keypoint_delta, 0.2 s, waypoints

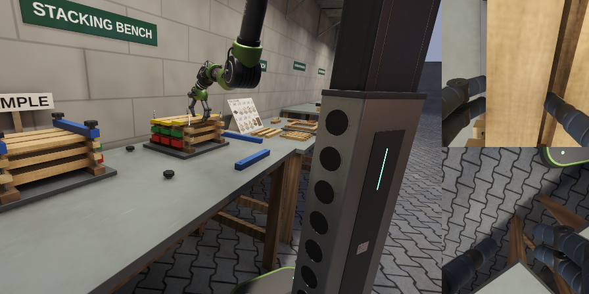R 644 96 1183, 0 100 0, -94 0 -35, 34, tips 0 -26 146, 12 25 147, -12 25 147. L -101 184 1167, 1 100 0, -80 1 59, 49, tips 0 34 145, 12 -33 146, -12 -33 147. Base. Camera 354, 1 28 96, 100 -4 0

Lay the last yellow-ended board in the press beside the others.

R500500500504500502496500498t500500500i500500500m500500500 L499511500512501489488500507t500481496i500517496m500516496 B500500500
